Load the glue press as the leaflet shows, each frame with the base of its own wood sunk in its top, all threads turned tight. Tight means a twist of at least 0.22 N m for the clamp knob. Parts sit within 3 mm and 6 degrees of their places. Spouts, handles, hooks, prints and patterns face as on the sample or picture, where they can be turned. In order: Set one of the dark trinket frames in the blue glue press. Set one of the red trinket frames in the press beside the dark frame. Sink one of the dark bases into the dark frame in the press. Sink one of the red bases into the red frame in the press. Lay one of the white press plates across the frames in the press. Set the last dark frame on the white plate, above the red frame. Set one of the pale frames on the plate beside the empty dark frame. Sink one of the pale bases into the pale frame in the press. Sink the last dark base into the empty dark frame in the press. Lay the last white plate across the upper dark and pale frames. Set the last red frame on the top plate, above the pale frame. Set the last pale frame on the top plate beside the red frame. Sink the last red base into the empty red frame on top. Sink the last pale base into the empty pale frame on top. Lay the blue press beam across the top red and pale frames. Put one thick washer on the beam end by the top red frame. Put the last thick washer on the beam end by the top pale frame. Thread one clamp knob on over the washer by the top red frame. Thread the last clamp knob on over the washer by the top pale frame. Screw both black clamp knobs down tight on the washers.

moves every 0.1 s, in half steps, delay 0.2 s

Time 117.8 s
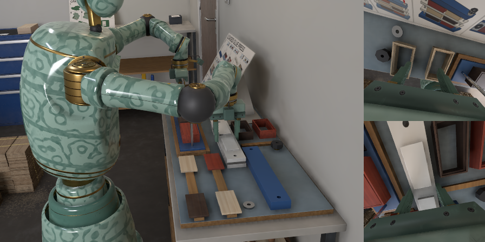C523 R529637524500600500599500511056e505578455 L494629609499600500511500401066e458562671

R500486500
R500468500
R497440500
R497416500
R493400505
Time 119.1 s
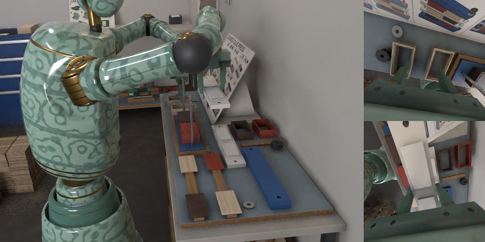C523 R514595534501600500599499510056e503545464 L494629609499600500511500401066e458562671

R429486550
R455508533
R480524515
R495524503
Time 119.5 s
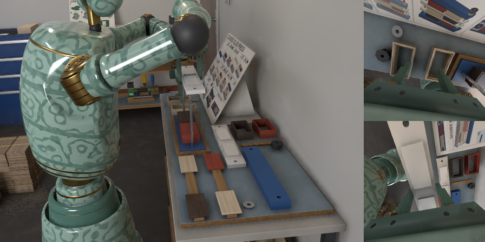C523 R499590545501600499599499510056e503539473 L494629609499600500511500401066e458562671

R498514499
R498506499
R500502500
R500500500
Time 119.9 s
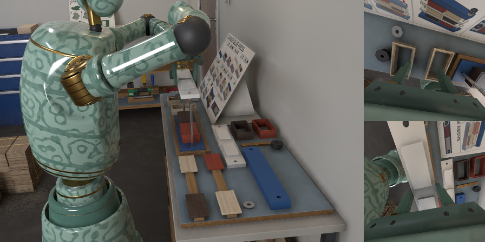C523 R497595546500600500599500510056e504542474 L494629609499600500511500401066e458562671

hold
hold
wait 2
R498508499
R500516497
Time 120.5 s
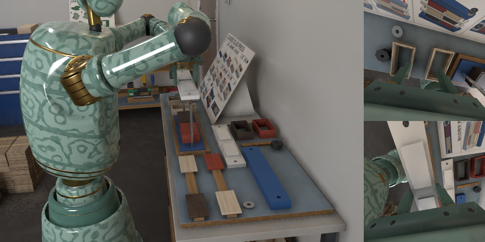C523 R498595546500600500599500510056e504542474 L494629609499600500511500401066e458562671

R501514498
R498510499
R497510500
R500512500
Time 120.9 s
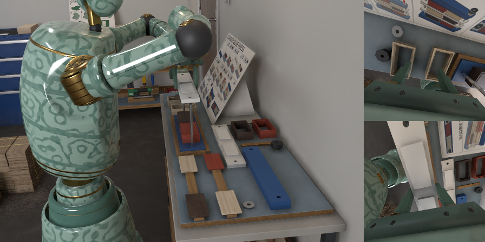C523 R498598546500600500599500510056e505544474 L494629609499600500511500401066e458562671

R500512500
R498508499
R498506499
R498506499
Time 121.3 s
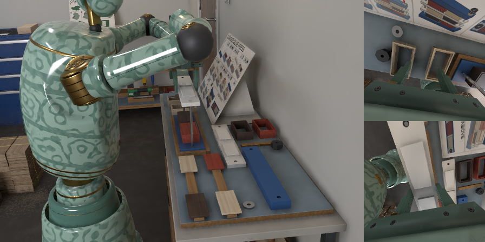C523 R498601546500600500599500510056e506546474 L494629609499600500511500401066e458562671

hold
R499500502
hold
hold
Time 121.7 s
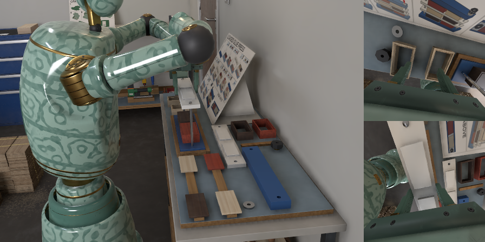C523 R498603546500600500599500510056e506547474 L494629609499600500511500401066e458562671

R498498499
hold
R498500499
R500510500
R500522500
R498542499
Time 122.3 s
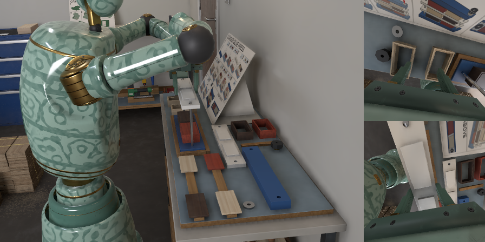C523 R498605546500600500599500510056e506548474 L494629609499600500511500401066e458562671

R498558499
R498568499
R500568500e512558502
R500562500
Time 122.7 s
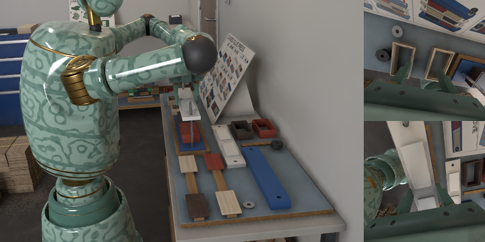C523 R498616546500600500599500511056e508556474 L494629609499600500511500401066e458562671

R500550497
R498532499500500500500
R498518499
R498508499
